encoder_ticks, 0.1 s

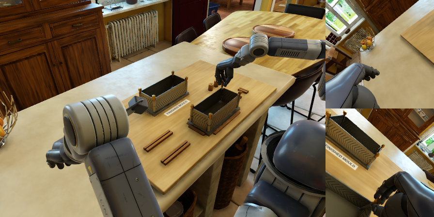R joints 77 88 -89 107 65 -60 38, 498 -337 127, 2 -2 -100, 100 -5 2, 7, tips 15 34 124, 21 58 125, 4 55 125, -13 51 121, -28 53 109. L joints 86 84 -52 104 83 -93 14, 420 403 270, 0 0 -100, -100 0 0, 96, tips 15 12 123, 21 -106 124, 4 -106 125, -13 -107 122, -28 -104 102. Torso joints 614. Base. Camera 81 538 677, 54 -60 -60, -75 -66 -1
2926,3053,1034,3262,2791,1361,2478,7,15,34,124,21,58,125,4,55,125,-13,51,121,-28,53,109,3026,3007,1460,3234,2997,992,2204,96,15,12,123,21,-106,124,4,-106,125,-13,-107,122,-28,-104,102,614,0,0,2048

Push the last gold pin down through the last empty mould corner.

2933,3038,1025,3263,2780,1372,2475,0,16,41,122,21,53,123,4,53,125,-13,52,121,-28,53,109,3027,3005,1459,3235,2996,993,2204,96,15,12,123,21,-106,124,4,-106,125,-13,-107,122,-28,-104,102,614,0,0,2048
